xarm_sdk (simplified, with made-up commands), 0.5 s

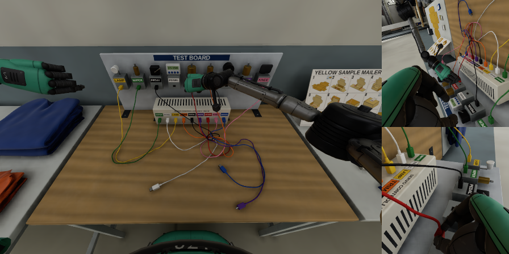R 702 -7 206, 80 1 -61, -2 100 -1, 2, tips 18 35 123, 16 60 125, 6 45 63, -10 42 56, -22 41 51. L 491 358 349, 83 -27 -49, 34 94 6, 12, tips 16 -28 124, 15 -65 126, 6 -43 74, -10 -40 66, -21 -39 59. Base. Head 0 43. Camera 109 0 567, 69 0 -73, 0 -100 0
right.set_servo_cartesian([701.7, -7.2, 206.3, -179.4, 52.7, -178.3])
right.set_gripper_position(18)
right.move_thumb(18.1, 35.3, 123.5)
right.move_index(15.7, 59.5, 124.7)
right.move_middle(6.2, 45.2, 62.6)
right.move_ring(-9.8, 42.5, 55.8)
right.move_little(-21.9, 41.5, 51.0)
left.set_servo_cartesian([491.3, 357.8, 349.4, 172.6, 60.1, 153.6])
left.set_gripper_position(103)
left.move_thumb(15.5, -27.7, 124.0)
left.move_index(15.2, -65.5, 125.6)
left.move_middle(6.5, -43.2, 74.1)
left.move_ring(-9.9, -40.3, 66.2)
left.move_little(-21.0, -39.2, 59.4)
base.move(0.0, 0.0, 0.0)
head.move(0.0, 43.1)

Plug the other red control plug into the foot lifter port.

right.set_servo_cartesian([703.7, -6.2, 206.8, -174.2, 53.3, -172.0])
right.set_gripper_position(0)
right.move_thumb(21.4, 67.5, 108.4)
right.move_index(22.0, 27.5, 107.8)
right.move_middle(6.1, 44.7, 63.0)
right.move_ring(-9.9, 42.7, 55.6)
right.move_little(-21.6, 41.4, 51.1)
left.set_servo_cartesian([491.4, 358.0, 349.4, 172.6, 60.1, 153.7])
left.set_gripper_position(104)
left.move_thumb(15.9, -27.2, 124.0)
left.move_index(15.9, -65.5, 125.6)
left.move_middle(6.5, -43.3, 74.3)
left.move_ring(-10.0, -40.9, 65.6)
left.move_little(-21.6, -38.9, 59.8)
base.move(0.1, 0.0, 0.0)
